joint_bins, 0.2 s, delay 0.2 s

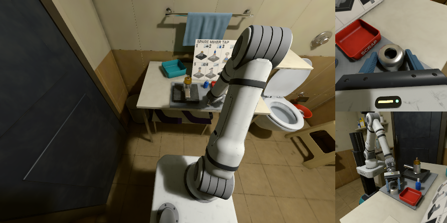R joints 11 32 126 -132 38 -19, 598 -214 31, 57 -59 -57, -72 -69 -1, 67. Torso joints 379. Base. Camera -3 155 622, 59 4 -80, 7 -100 0

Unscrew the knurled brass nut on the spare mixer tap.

126 119 132 135 125 121 157 128 128 128 128
